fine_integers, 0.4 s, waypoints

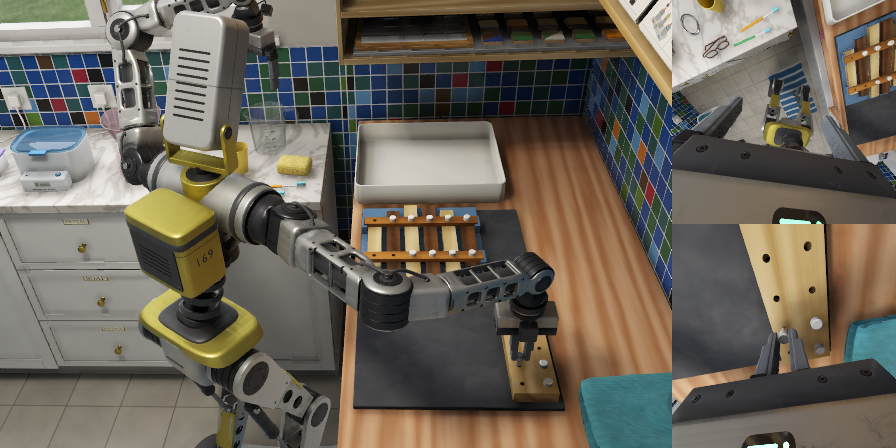R 211 -654 74, 0 0 -100, 57 -82 0, 14. L 322 111 427, 0 0 -100, 0 -100 0, 110. Base. Camera -726 -1005 1132, 61 52 -60, 62 -78 -6
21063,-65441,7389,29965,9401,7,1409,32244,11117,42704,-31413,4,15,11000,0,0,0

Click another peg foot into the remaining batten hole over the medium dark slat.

22427,-61195,13374,29968,9401,7,10,32238,11137,42703,-31415,4,12,11000,-5,0,1
